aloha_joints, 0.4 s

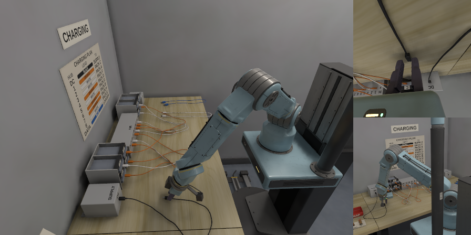R joints -44 51 -18 102 -9 14 44, 580 260 30, 38 -6 -92, 15 99 -1, 18. Torso joints 527. Base. Camera 557 744 707, -1 -84 -54, -100 3 -2
[-0.768, 0.893, -0.322, 1.772, -0.149, 0.247, 0.764, 0.25, 0.527, 0.000, 0.000, 0.000]

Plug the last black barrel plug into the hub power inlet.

[-0.754, 0.923, -0.317, 1.757, -0.142, 0.227, 0.766, 0.25, 0.527, 0.000, 0.000, 0.000]
